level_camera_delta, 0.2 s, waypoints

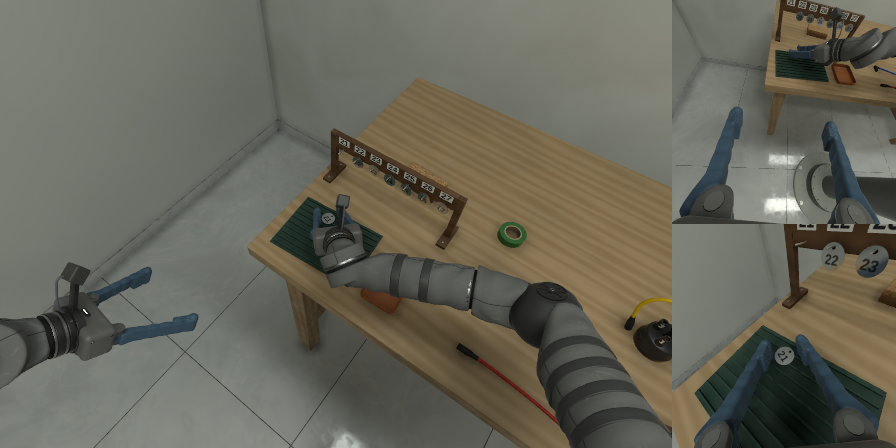R -13 800 564, -14 53 84, 99 0 16, 38. L -298 674 291, 54 62 57, 75 -5 -66, 124. Camera 829, 0 83 56, 100 0 0

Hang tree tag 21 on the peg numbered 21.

R499512500500500500494
